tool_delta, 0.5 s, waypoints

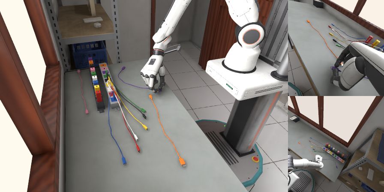R 81 630 874, 21 96 -18, -65 -1 -76, 0, tips 25 51 155, 26 79 157, 9 64 89, -14 61 79, -31 59 72. Base. Camera 651, 0 61 80, 100 0 0

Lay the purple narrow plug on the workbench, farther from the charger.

R501495520501500500500t501505497i501494497m500500500r500500499l501500500 B500500500
